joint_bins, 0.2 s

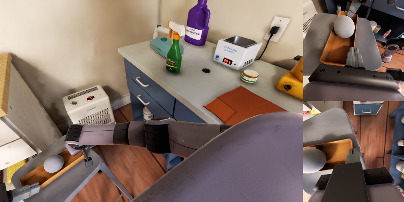R joints 54 -7 -73 41 33 -57 44, 578 13 674, 42 7 -91, 18 -98 0, 2. L joints 41 36 -59 53 -58 58 -98, 508 202 680, 14 -81 -57, -98 -18 1, 2. Torso joints 329. Head -35 42. Camera 127 -48 1260, 61 -43 -67, -57 -82 0

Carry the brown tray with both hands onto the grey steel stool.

128 128 128 128 128 128 128 65 128 128 128 128 128 128 128 66 128 128 128
